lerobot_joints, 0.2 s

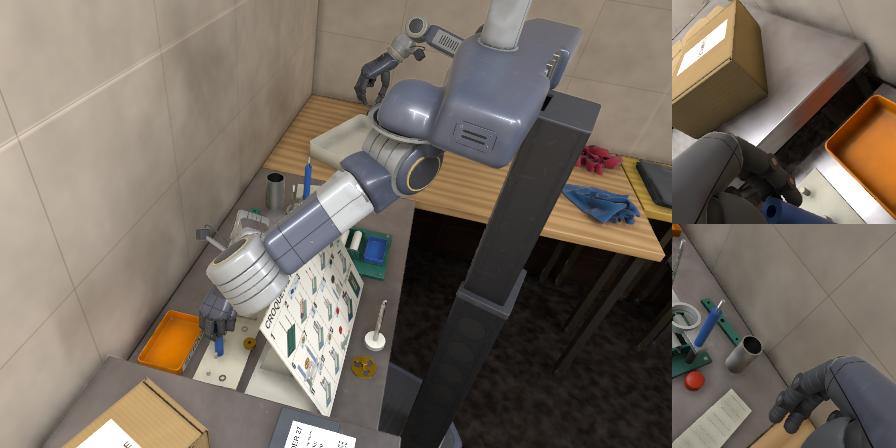R joints 91 77 -80 92 105 -75 -48, 422 -400 1158, 0 0 -100, 71 70 0, 27, tips 15 26 124, 24 68 126, 6 68 125, -10 40 66, -22 39 60. L joints 64 63 -126 93 36 -92 150, 355 370 905, 0 0 -100, 14 -99 0, 14, tips 15 -31 124, 24 -60 125, 7 -61 125, -10 -40 66, -22 -39 59. Torso joints 756. Base. Camera -123 825 1744, 34 -69 -63, -85 -52 10
{"right_j1.pos": 91.1, "right_j2.pos": 77.4, "right_j3.pos": -79.8, "right_j4.pos": 91.7, "right_j5.pos": 104.5, "right_j6.pos": -74.6, "right_j7.pos": -47.6, "right_grip.pos": 28, "right_thumb_x.pos": 15.2, "right_thumb_y.pos": 25.7, "right_thumb_z.pos": 124.5, "right_index_x.pos": 23.7, "right_index_y.pos": 67.9, "right_index_z.pos": 125.7, "right_middle_x.pos": 6.0, "right_middle_y.pos": 68.2, "right_middle_z.pos": 125.3, "right_ring_x.pos": -9.8, "right_ring_y.pos": 40.3, "right_ring_z.pos": 65.8, "right_little_x.pos": -21.6, "right_little_y.pos": 39.3, "right_little_z.pos": 59.5, "left_j1.pos": 64.0, "left_j2.pos": 63.1, "left_j3.pos": -125.7, "left_j4.pos": 93.2, "left_j5.pos": 36.3, "left_j6.pos": -91.8, "left_j7.pos": 150.1, "left_grip.pos": 14, "left_thumb_x.pos": 14.8, "left_thumb_y.pos": -31.4, "left_thumb_z.pos": 123.8, "left_index_x.pos": 24.2, "left_index_y.pos": -59.6, "left_index_z.pos": 124.9, "left_middle_x.pos": 6.5, "left_middle_y.pos": -60.7, "left_middle_z.pos": 124.8, "left_ring_x.pos": -10.0, "left_ring_y.pos": -39.9, "left_ring_z.pos": 65.7, "left_little_x.pos": -21.5, "left_little_y.pos": -38.7, "left_little_z.pos": 59.4, "t1.pos": 755.9, "forward.pos": 0.0, "left.pos": 0.0, "turn_left.pos": 0.0}

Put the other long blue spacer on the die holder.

{"right_j1.pos": 91.1, "right_j2.pos": 77.4, "right_j3.pos": -79.8, "right_j4.pos": 91.7, "right_j5.pos": 104.5, "right_j6.pos": -74.6, "right_j7.pos": -47.6, "right_grip.pos": 28, "right_thumb_x.pos": 14.8, "right_thumb_y.pos": 25.4, "right_thumb_z.pos": 124.5, "right_index_x.pos": 23.7, "right_index_y.pos": 67.8, "right_index_z.pos": 125.7, "right_middle_x.pos": 6.0, "right_middle_y.pos": 68.2, "right_middle_z.pos": 125.2, "right_ring_x.pos": -9.9, "right_ring_y.pos": 40.4, "right_ring_z.pos": 65.8, "right_little_x.pos": -21.4, "right_little_y.pos": 39.3, "right_little_z.pos": 59.6, "left_j1.pos": 64.0, "left_j2.pos": 63.1, "left_j3.pos": -125.7, "left_j4.pos": 93.2, "left_j5.pos": 36.3, "left_j6.pos": -91.8, "left_j7.pos": 150.1, "left_grip.pos": 0, "left_thumb_x.pos": 17.8, "left_thumb_y.pos": -54.3, "left_thumb_z.pos": 114.8, "left_index_x.pos": 21.2, "left_index_y.pos": -47.6, "left_index_z.pos": 120.9, "left_middle_x.pos": 5.5, "left_middle_y.pos": -49.7, "left_middle_z.pos": 119.8, "left_ring_x.pos": -10.0, "left_ring_y.pos": -39.9, "left_ring_z.pos": 62.9, "left_little_x.pos": -20.7, "left_little_y.pos": -38.7, "left_little_z.pos": 56.7, "t1.pos": 755.9, "forward.pos": -0.1, "left.pos": -0.2, "turn_left.pos": 0.0}
